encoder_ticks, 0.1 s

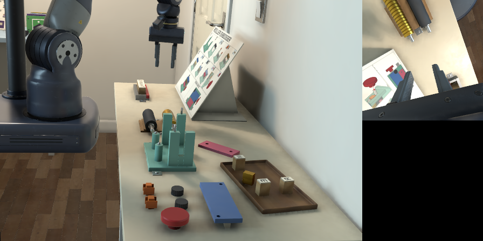R joints -39 29 91 1 60 141, 388 271 176, 0 1 -100, -98 20 1, 40. Torso joints 484. Base. Camera 178 -1232 490, 17 93 -32, 98 -16 7
1602,2374,3086,2054,2731,3648,40,484,0,0,2048

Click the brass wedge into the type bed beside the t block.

1677,2344,3130,2047,2720,3604,40,484,0,0,2048
